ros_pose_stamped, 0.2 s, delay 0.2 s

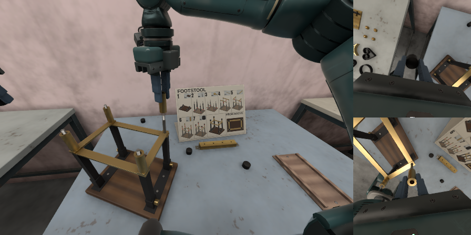R 430 -30 364, 0 0 -100, 71 -71 0, 21. L 513 433 357, 34 16 -93, 2 -99 -16, 31. Base. Head -10 34. Camera 117 -15 501, 82 -14 -56, -17 -98 0
right_pose: {position: {x: 0.4303, y: -0.0297, z: 0.3640}, orientation: {x: 0.924, y: 0.383, z: -0.001, w: 0.001}}
right_gripper: {position: 0.0212}
left_pose: {position: {x: 0.5134, y: 0.4334, z: 0.3573}, orientation: {x: -0.982, y: 0.001, z: -0.172, w: 0.079}}
left_gripper: {position: 0.0306}
base: {forward: 0.0000, left: 0.0000, turn_left: 0.000}
head: {pan: -0.175, tilt: 0.594}

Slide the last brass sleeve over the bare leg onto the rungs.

right_pose: {position: {x: 0.4298, y: -0.0295, z: 0.3589}, orientation: {x: 0.924, y: 0.383, z: 0.000, w: -0.001}}
right_gripper: {position: 0.0000}
left_pose: {position: {x: 0.5132, y: 0.4329, z: 0.3574}, orientation: {x: -0.982, y: 0.001, z: -0.172, w: 0.080}}
left_gripper: {position: 0.0014}
base: {forward: 0.0000, left: -0.0001, turn_left: 0.000}
head: {pan: -0.173, tilt: 0.595}
